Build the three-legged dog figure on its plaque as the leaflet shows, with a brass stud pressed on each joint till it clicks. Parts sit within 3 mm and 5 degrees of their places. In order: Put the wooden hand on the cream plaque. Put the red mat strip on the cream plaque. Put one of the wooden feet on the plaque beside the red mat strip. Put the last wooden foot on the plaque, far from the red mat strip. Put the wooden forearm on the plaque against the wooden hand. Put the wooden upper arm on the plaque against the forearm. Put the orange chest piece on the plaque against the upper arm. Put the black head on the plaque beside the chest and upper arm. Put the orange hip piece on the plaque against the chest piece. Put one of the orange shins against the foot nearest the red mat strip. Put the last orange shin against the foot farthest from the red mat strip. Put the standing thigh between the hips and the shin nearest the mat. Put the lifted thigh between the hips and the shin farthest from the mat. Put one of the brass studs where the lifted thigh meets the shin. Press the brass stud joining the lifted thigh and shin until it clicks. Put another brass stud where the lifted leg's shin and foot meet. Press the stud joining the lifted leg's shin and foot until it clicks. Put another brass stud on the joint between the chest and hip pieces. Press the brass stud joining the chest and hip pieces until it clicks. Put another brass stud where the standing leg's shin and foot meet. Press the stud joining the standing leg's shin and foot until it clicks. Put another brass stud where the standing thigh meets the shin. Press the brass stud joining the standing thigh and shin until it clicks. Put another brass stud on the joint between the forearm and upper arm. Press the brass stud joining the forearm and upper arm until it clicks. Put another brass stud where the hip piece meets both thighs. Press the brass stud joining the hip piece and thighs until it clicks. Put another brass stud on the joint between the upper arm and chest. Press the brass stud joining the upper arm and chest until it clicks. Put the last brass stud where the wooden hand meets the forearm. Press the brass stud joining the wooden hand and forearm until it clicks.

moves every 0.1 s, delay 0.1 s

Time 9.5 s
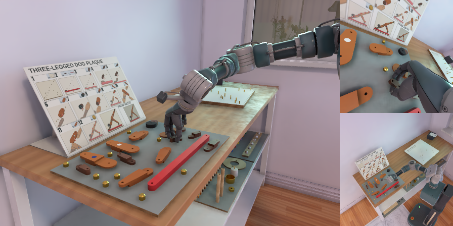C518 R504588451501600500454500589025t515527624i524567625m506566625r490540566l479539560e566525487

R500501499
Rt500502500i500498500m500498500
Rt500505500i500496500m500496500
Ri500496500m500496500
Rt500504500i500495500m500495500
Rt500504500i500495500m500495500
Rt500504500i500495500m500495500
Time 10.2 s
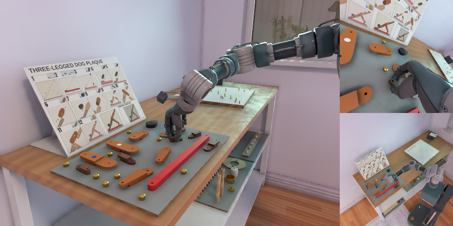C518 R504588451501600500454500589014t516532625i524561625m507561625r490540566l479539560e566525487

Rt500501500i500499500m500499500
Rt500509497i499496498m499496498r500500499l500500499
Rt501518494i498493497m499493496r500500497l500500497
Rt502523491i498490496m499490495
R500499499r500500497l501500497
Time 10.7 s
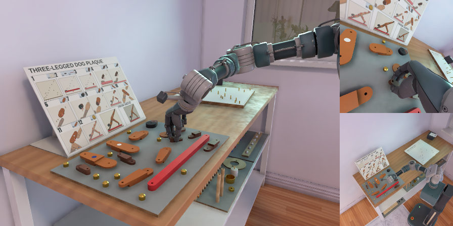C518 R504588451501600500454500589011t515534624i523559625m506560625r490540563l479539557e566525487

R500489499i498489496m500489495r500500497l501501497
R501478501500499501500
R508470512500496501500r500500497l500500498e514481541
R518469525500494500500l500500498e523478556
R528476540500492500500r500501497l500500498e535482568
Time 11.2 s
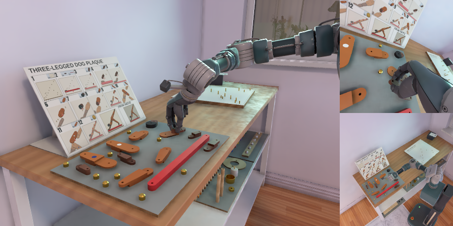C518 R508577457500600500450500587010t515534624i523559625m507560625r491540559l479540554e568519495

R534486548500491500500e546487572
R537494552500491500500e557490574
R537498552500491499500r499501499l500501499e563491568
R538500552501490499500e571494563
R538501552501490499500e578492558
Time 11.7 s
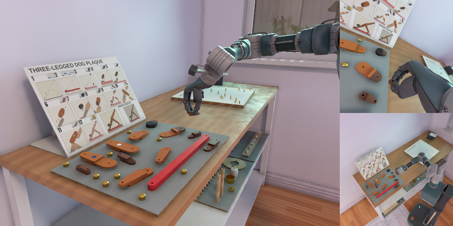C518 R526573483500600500437500577010t515534624i523559625m507560625r490542557l479541552e590514524

R538502552500491500500r500501499l500501499e584491551
R537501552500491500500
R537500553500491499500
R538501553501491499500
R538501552501491500500
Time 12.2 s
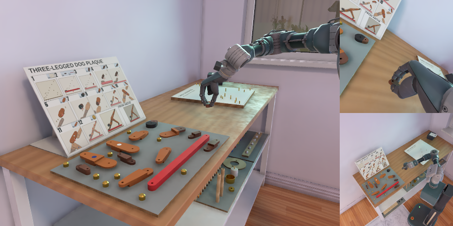C518 R545573510500600500425500566010t515534624i523559625m507560625r490542556l478542551e625510541

R538501552500491500500
R538501552500491500500
R538501553500491500500
R538501552500491500500
R538501552500491500500
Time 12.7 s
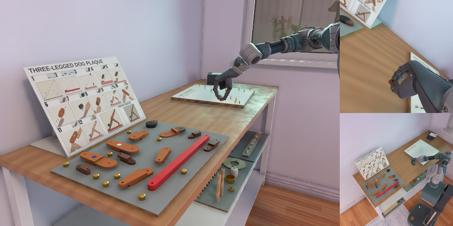C518 R565573538500600500415500553010t515534624i523559625m507560625r490542556l478542551e662505541

R538502551500490499500e553492484
R537502550500491499500e542495484
R533504545500492500500e530497487
R528507537500492500500
R519511523500494500500
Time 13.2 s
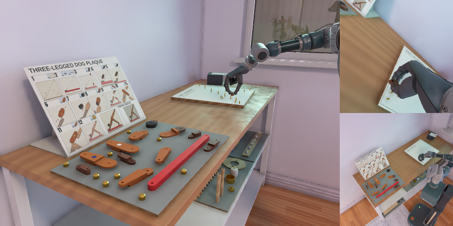C518 R582574563500600500408500539010t515534624i523559625m507560625r490542556l478542551e682503534

R510514510
R503511501
hold
R499502495499499499500
hold
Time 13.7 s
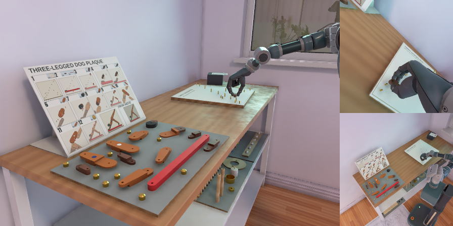C518 R585578567500600500407500537010t515534624i523559625m507560625r490542556l478542551e682502534

hold
R500504493500498500500
R501506491500496500500
hold
R501503494499498499500
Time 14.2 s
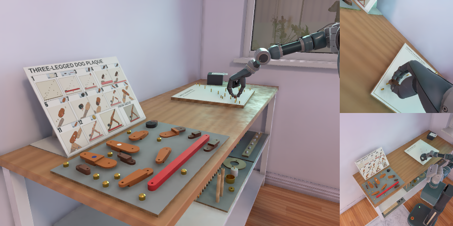C518 R586579566499600500406499534010t515534624i523559625m507560625r490542556l478542551e683502534

hold
hold
hold
R498501494
R498502494
R499505494
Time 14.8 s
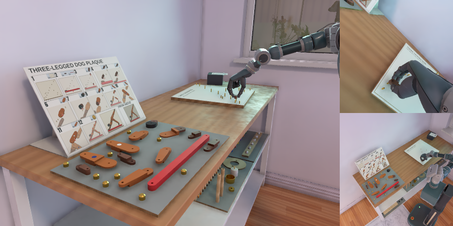C518 R586579566500600500406500533010t515534624i523559625m507560625r490542556l478542551e682502534

R500509495
R499511495
R499512494
R499511494
R499511494
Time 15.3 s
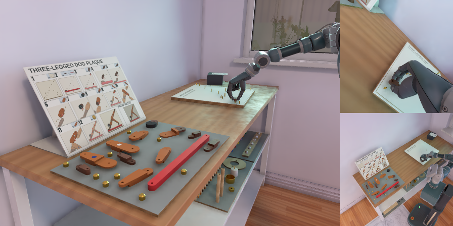C518 R586584566500600500406500533010t515534624i523559625m507560625r490542556l478542551e681502534

hold
hold
Rt501521492i499490497
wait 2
Rt500511497i499495499m499494498
Rt500501500i499500500m500499500
Rt500499500i499501500m500501500
Rt500499500i500502500m500502500
Rt500499499i500502499m500502499
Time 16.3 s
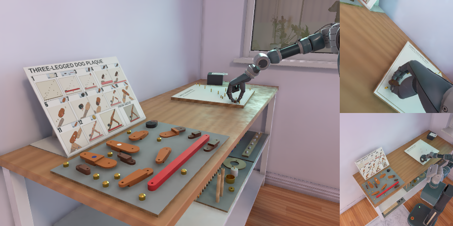C518 R586585566500600500406500533014t515532624i523560626m507561625r490542556l478542551e680502535

Rt500498500i500503500m500503500
Rt500492500i500508500m500507500r500500503l500500502
Rt500493500r500499504l500499503
Rm500505500r500497504l501498506
Rr500499505
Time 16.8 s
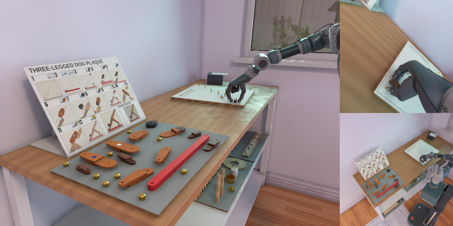C518 R586585566500600500406500533029t515525624i523568625m507568625r490542559l478541553e680502535

Rr500499504l500500503
R499500494r500501503l500500502
R499493493r500500502l500500502
R499481493r500500502
R494474483
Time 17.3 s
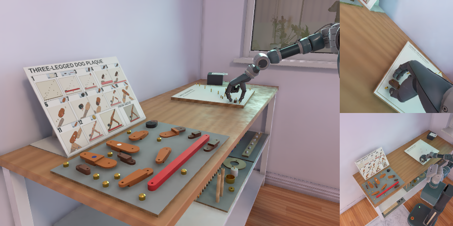C518 R585583566500600500406500533031t515524624i523569625m507569625r490540565l478540559e682502534

R485475466500501499500l500499501
R476482449500502499500e492505505
R470490440500503499500
R468497436
R467501434500502500500
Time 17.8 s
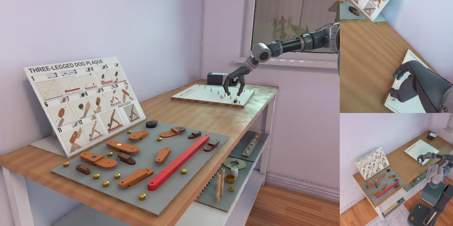C518 R576573547500600500407500536031t515524624i523569625m507569625r490540566l478539560e676504537

R468502434500502500500
R468502434500502499500
R468502435500502499500
R467501434499502500500
R468501434499502500500e445506502
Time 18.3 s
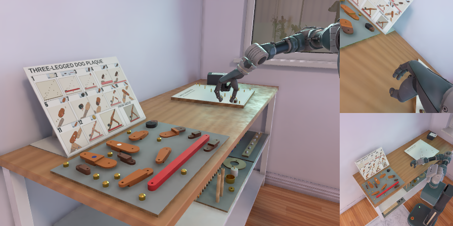C518 R560573515500600501408500540031t515524624i523569625m507569625r490540566l478539560e646509543

R468501434
R468501434500502500500
R468502434
R468501434500502500500e444508479
R469501434500502499500e447504475
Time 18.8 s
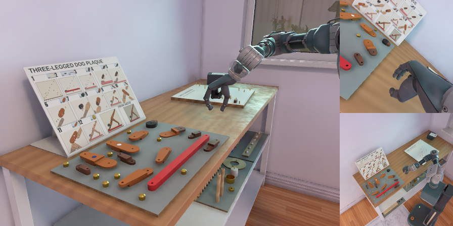C518 R543573483500600500410500543031t515524624i523569625m507569625r490540566l478539560e605514534

R469500435500502500500e452505470
R469500436500502500500e458508467
R469500436500502500500e463506466
R469501435499502500500e467506463
R469501436499502500500e471505460
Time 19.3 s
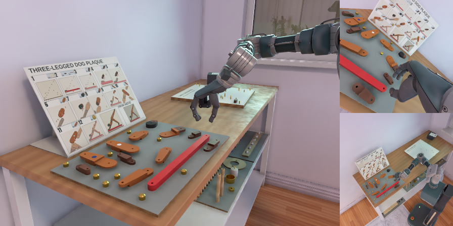C518 R527573451501600501412500547031t515524624i523569625m507569625r490540566l478539560e575517508

R469503436500502500500e475505459
R471507441500502501500e481506461
R474513447500502501500e487507466
R481518461
R488522478
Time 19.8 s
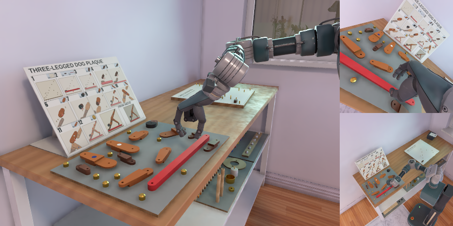C518 R513576422501600500413500550031t515524624i523569625m507569625r490540566l478539560e562521479

R495519491
hold
hold
hold
R499509499
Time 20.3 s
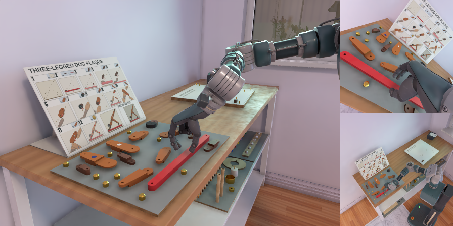C518 R511582418500600500413500550031t515524624i523569625m507569625r490540566l478539560e562523477

R499515500500501500500
R500518500
R500514499
R500510498
hold
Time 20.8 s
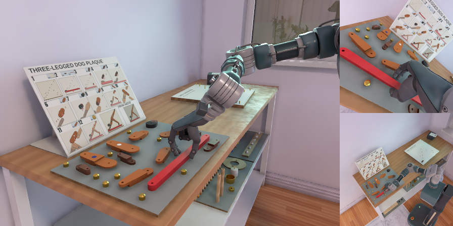C518 R511588419500600500414500551031t515524624i523569625m507569625r490540566l478539560e563527476

hold
hold
Rt500504500i500495500m500496500
hold
Ri500495500m500495500
Rt500503500i500495500m500495500
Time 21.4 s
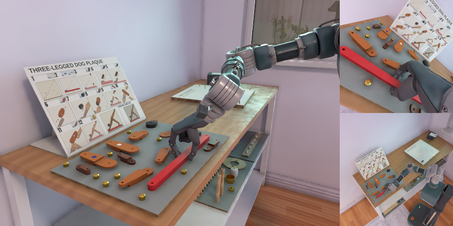C518 R511588418500600500414500551023t515528624i523565626m507565625r490540566l478539560e563527476

R500501499t500503500i500499500m500495500
Rt500501500m500498500
Rt500507498i500495498m499497498l501500499
Rt501515495i499491497m499493496r500500497l501500497
Rt502522492i498488496m499490495
Rt502521493m500491496r500500497l501500497
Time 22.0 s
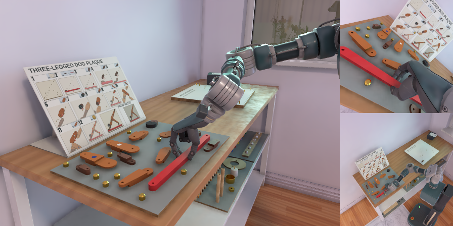C518 R511588419500600500414500551017t515530624i524562625m506562624r490540563l479539558e563527476

R500494499m500490496r500500497l501501497
R500483499
R504472507r500500497l500500498e504481532
R512467522500499500500r500500497l500500498
R520471538
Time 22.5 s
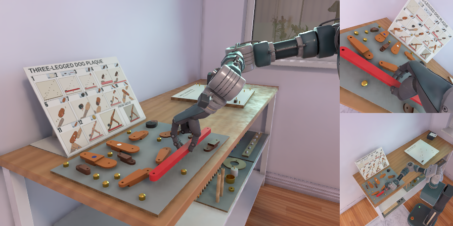C518 R513578422500600500414500550017t515530624i523562625m507562624r491540559l479539554e563522482

R527481551e529486573
R531492557r499501498l500501498e539490578
R532498559501499499500e547492577
R533501559e556494576
R533502559r500502499l500501499e564494573
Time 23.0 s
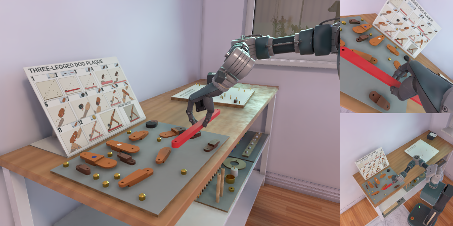C518 R528573451500600500413500549017t515530624i523562625m507562624r490541557l479540551e577517511

R533501559500499500500e573492569
R533501559e580490562
R532501559e587489556
R532501558501500499500e592489548
R532501558501499499500e598488539
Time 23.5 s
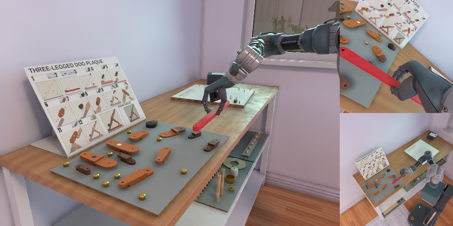C518 R545573482500600500412500548017t515530624i523562625m507562624r490542556l478541551e608513535

R532501559e603486530
R533501559
R533501559
R533501559501499500500
R532501559
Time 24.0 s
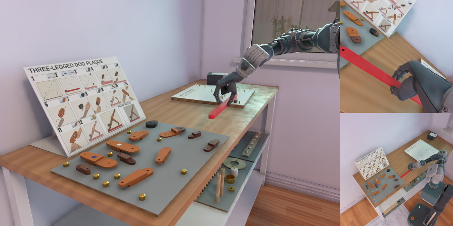C518 R562573513500600500412500547017t515530624i523562625m507562624r490542556l478541551e649508543

R532500558
R532500558
R533501558500499499500e561490480
R533501558e550493480
R533501558e538495482
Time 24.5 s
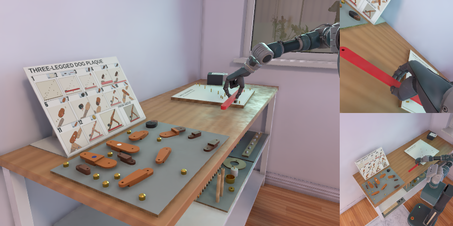C518 R578573543500600500411500546017t515530624i523562625m507562624r490542556l478541551e678503536

R532501557499499500500
R532501556
R532501556
R532502555500499500500e503500498
R531502555e496508503
